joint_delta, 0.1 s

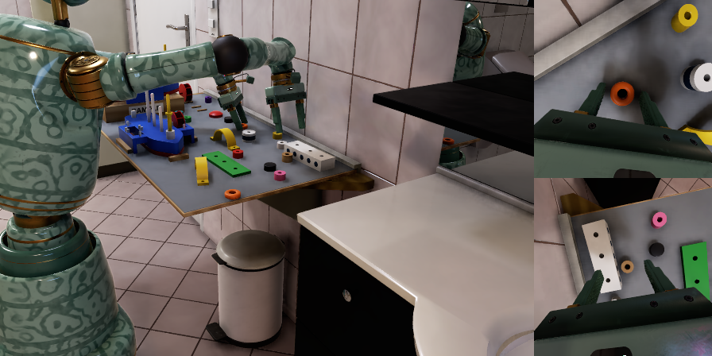R joints 121 35 -114 70 -124 112 89, 639 -341 879, -3 -31 -95, -100 6 1, 72. L joints 89 2 -67 48 -139 86 -34, 706 -7 789, 24 -28 -93, -77 -64 -1, 59. Torso joints 181. Base. Camera -289 -1381 1331, 58 71 -40, 78 -62 2

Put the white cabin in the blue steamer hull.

R456442490352496463436500 L500500500501500500500500 B500500500
